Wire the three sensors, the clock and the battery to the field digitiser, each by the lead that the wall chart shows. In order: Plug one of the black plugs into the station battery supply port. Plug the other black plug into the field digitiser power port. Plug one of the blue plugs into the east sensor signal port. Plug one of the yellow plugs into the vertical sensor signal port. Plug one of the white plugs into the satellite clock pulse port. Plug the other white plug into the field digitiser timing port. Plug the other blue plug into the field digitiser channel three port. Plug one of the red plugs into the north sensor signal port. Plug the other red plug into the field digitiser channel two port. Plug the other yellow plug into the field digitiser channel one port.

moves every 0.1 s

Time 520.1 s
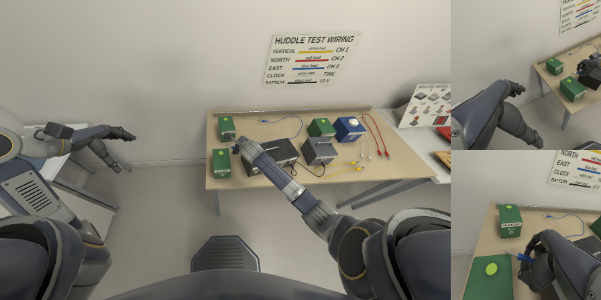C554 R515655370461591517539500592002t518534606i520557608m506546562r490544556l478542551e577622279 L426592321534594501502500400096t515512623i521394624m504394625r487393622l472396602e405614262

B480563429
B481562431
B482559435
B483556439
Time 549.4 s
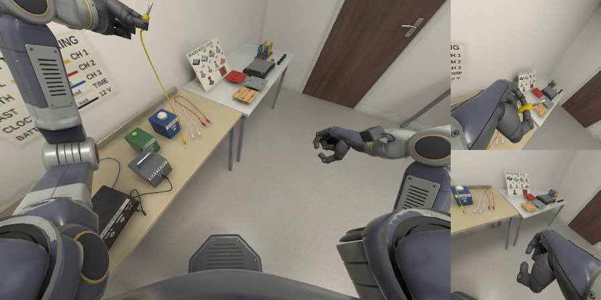C554 R576597324466594500498500600009t518530606i518564608m506543574r490540566l478539560e607611252 L452527381576547545551499414002t518466606i519443608m506455563r490457556l478458551e408575307

L495441499505500493500t501490495i501510494
L496447499504500494500t502492496i501509495
L496456499504499495500
L497468499503500496500i502508496
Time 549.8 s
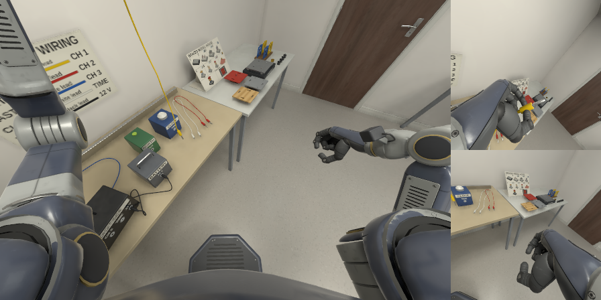C554 R576597324466594500498499600009t518530606i518564608m506543574r490540566l478539560e607611252 L450503381579537548552500414002t518466606i519443608m506455563r490457556l478458551e409559311

L498479499502500497500t501492496
L499490499
L499497499
hold
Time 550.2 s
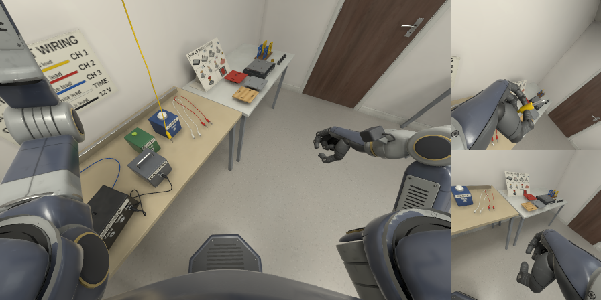C554 R576597324466594500498500600009t518530606i518564608m506543574r490540566l478539560e607611252 L450498381580534548552500414002t518466606i520443608m506455563r490457556l478458551e410555311

hold
hold
hold
hold
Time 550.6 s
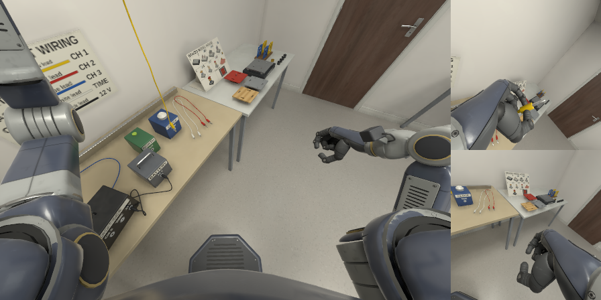C554 R576597324466594500498500600009t518530606i518564608m506543574r490540566l478539560e607611252 L450498381580534549552500414002t518466606i520443608m506455563r490457556l478458551e410555311

L500499498
hold
hold
hold
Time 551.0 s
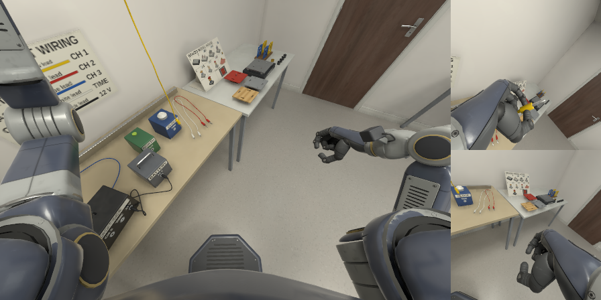C554 R576597324466594500498500600009t518530606i518564608m506543574r490540566l478539560e607611252 L450498381580534549552500414002t518466606i520443608m506455563r490457556l478458551e410555311

hold
B501500502
B503499508
B505497517
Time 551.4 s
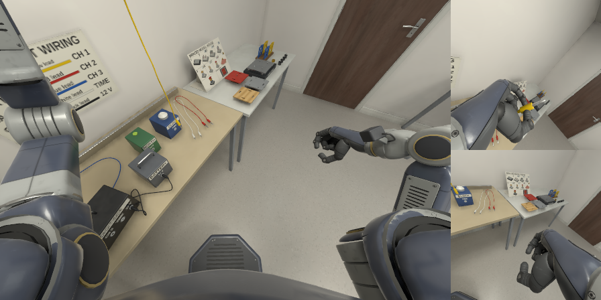C554 R576597324466594500498499600009t518530606i518564608m506543574r490540566l478539560e607611253 L450498381580534549552500414002t518466606i520443608m506455563r490457556l478458551e410555312

B508496527
L500500499 B512495536
B515494545
B517492553
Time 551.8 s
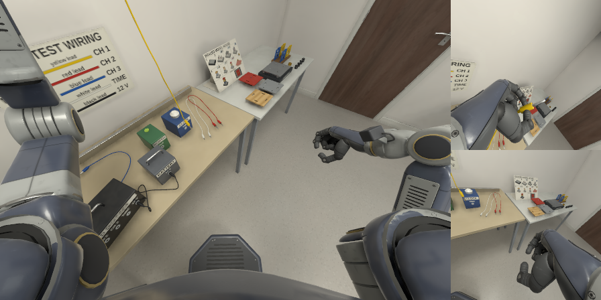C554 R576597324466594500498499600009t518530606i518564608m506543574r490540566l478539560e607611253 L450498381580534549552500414002t518466606i520443608m506455563r490457556l478458551e410555312

B519491559
B521491565
B523491570
B524490574
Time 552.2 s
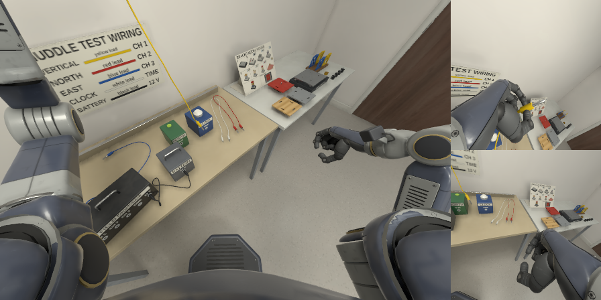C554 R576597324466594500498500600009t518530606i518564608m506543574r490540566l478539560e606611253 L450498381580534549552500414002t518466606i520443608m506455563r490457556l478458551e410555312

B525490577
B526490578
B526490578
B525490577
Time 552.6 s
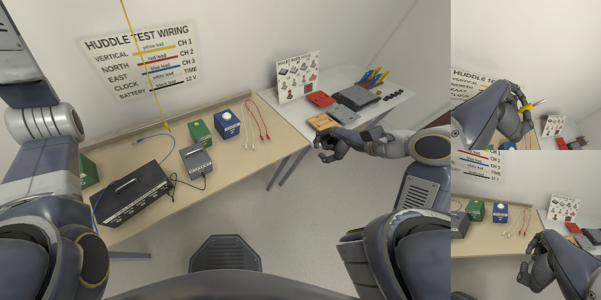C554 R576597324466594500498500600009t518530606i518564608m506543574r490540566l478539560e607611252 L450498381580534549552500414002t518466606i520443608m506455563r490457556l478458551e410555311

B524490575
R499499498500500500500 B523491572
B522491568
B520491562
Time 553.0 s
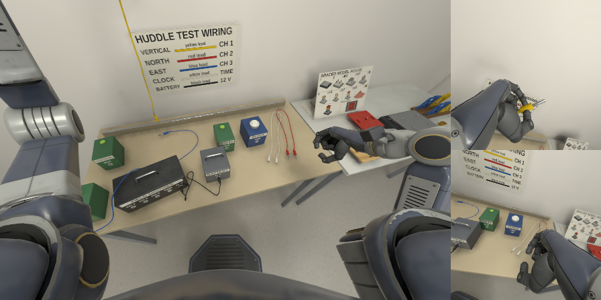C554 R576597324466594499498500600009t518530606i518564608m506543574r490540566l478539560e607611252 L450498381580534549552500414002t518466606i520443608m506455563r490457556l478458551e410555311

B518492555
B516494548
B513495540
B510495532
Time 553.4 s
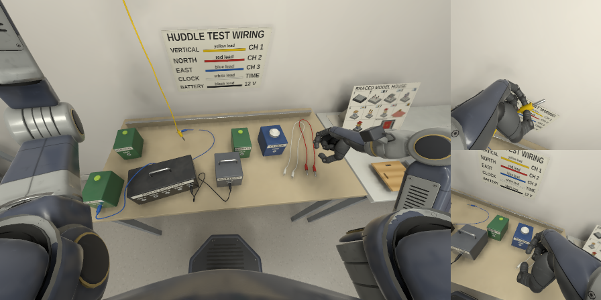C554 R576597323466594499498500600009t518530606i518564608m506543574r490540566l478539560e607611252 L450498381580534548552500414002t518466606i520443608m506455563r490457556l478458551e410555311

B507496522
B504498512
hold
hold
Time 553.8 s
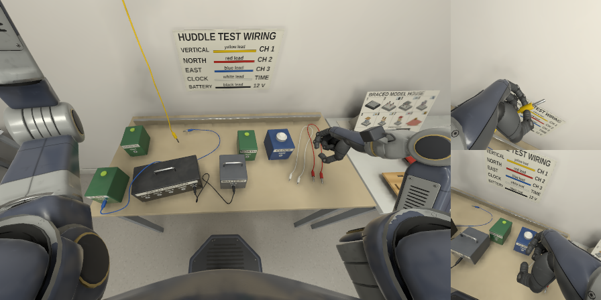C554 R576597323466594499498500600009t518530606i518564608m506543574r490540566l478539560e607611252 L450498381580534549552500414002t518466606i520443608m506455563r490457556l478458551e410555311

hold
hold
hold
hold
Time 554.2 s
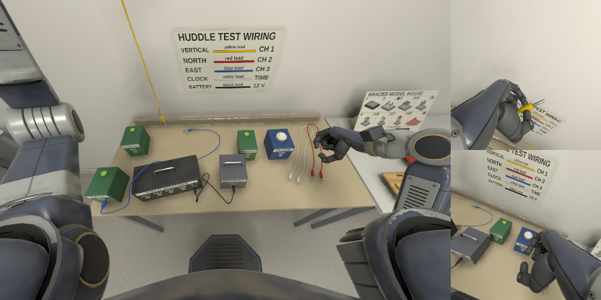C554 R576597324466594499498500600009t518530606i518564608m506543574r490540566l478539560e607611252 L450498381580534549552500414002t518466606i520443608m506455563r490457556l478458551e410555311

Lt502492496
hold
hold
hold
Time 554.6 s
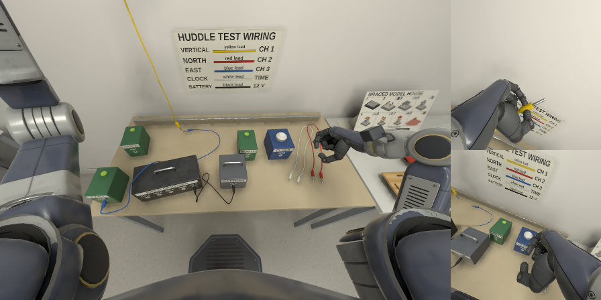C554 R576597324466594499498500600009t518530606i518564608m506543574r490540566l478539560e607611252 L450498381580534549552500414002t519466606i520443608m506455563r490457556l478458551e410555311

hold
hold
hold
hold
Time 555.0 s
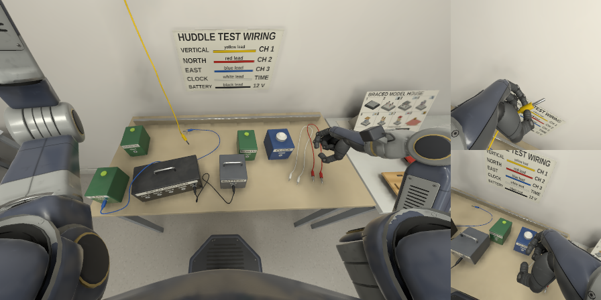C554 R576597324466594499498500600009t518530606i518564608m506543574r490540566l478539560e607611252 L450498381580534549552500414002t519466606i520443608m506455563r490457556l478458551e410555311

hold
hold
L502500502
L505501505
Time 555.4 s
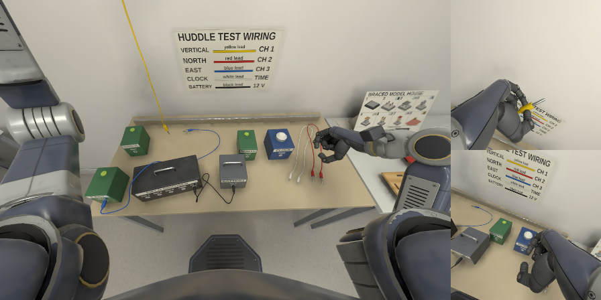C554 R576597324466594499498500600009t518530606i518564608m506543574r490540566l478539560e607611252 L450498382580534549552500414002t519466606i520443608m506455563r490457556l478458551e411555312

L507505507501500499500
L507512508502500497500
L505521506503500495500
L502528502504500493500
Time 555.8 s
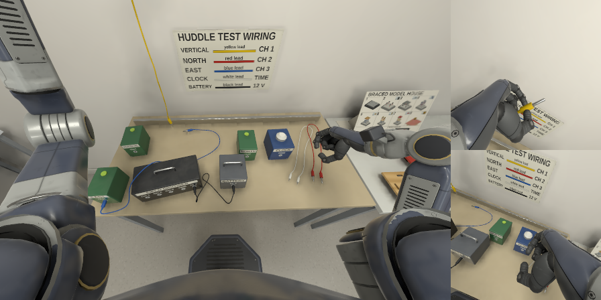C554 R576597324466594499498500600009t518530606i518564608m506543574r490540566l478539560e607611252 L453503385582530549552500414002t519466606i520443608m506455563r490457556l478458551e412562312

L501534501505500491500
L502539502506500491500
L504542504505500492500e509552485
L506541506504500493500e510546483
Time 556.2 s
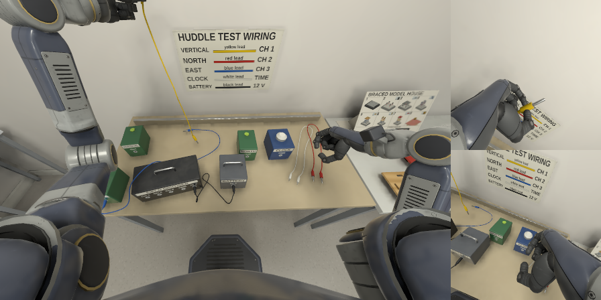C554 R576597324466594499498500600009t518530606i518564608m506543574r490540566l478539560e607611252 L454518387584516551552500414002t519466606i520443608m506455563r490457556l478458551e416585308

L504534505503500495500
L501525502
L499516499501500499500
L498510498
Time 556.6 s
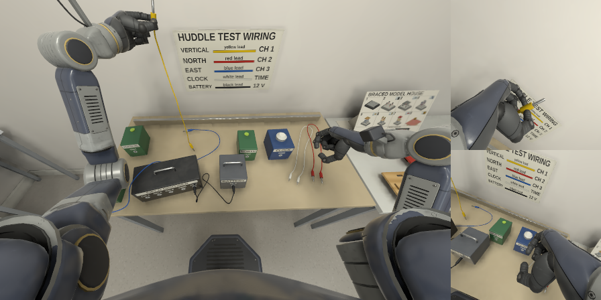C554 R576597324466594499498500600009t518530606i518564608m506543574r490540566l478539560e607611252 L456532389585509552552500415002t519466606i520443608m506455563r490457556l478458551e419597302

L498507499
L498505499
L499504499
L499504499
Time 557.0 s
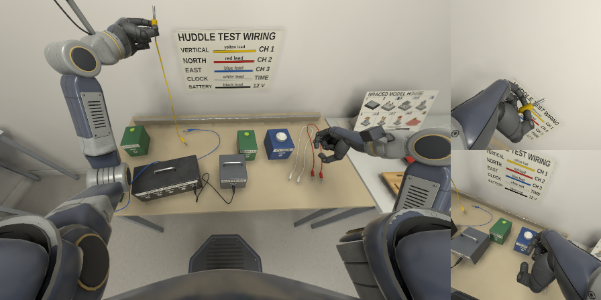C554 R576597324466594499498500600009t518530606i518564608m506543574r490540566l478539560e607611252 L455535389585509552552500415002t519466606i520443608m506455563r490457556l478458551e420599301

L499505499
L499505499
L499505499
L499505499
